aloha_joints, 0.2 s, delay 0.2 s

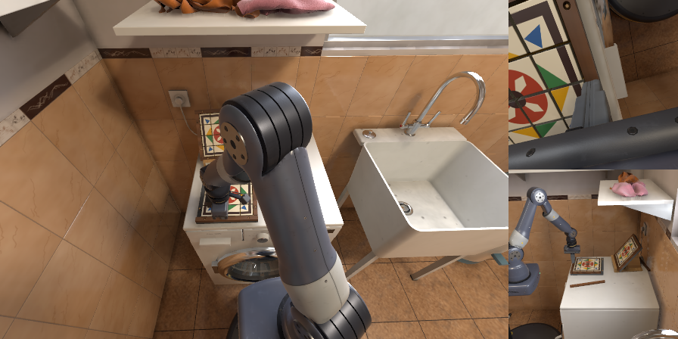R joints -32 39 101 0 41 126, 400 211 47, 0 0 -100, -100 8 0, 0. Torso joints 537. Base. Camera 19 145 711, 66 -7 -75, -11 -99 0
[-0.555, 0.673, 1.760, 0.001, 0.708, 2.202, 0.00, 0.537, 0.000, 0.000, 0.000]

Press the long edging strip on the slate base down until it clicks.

[-0.651, 0.725, 1.646, 0.001, 0.773, 2.297, 0.22, 0.538, 0.000, 0.000, 0.000]
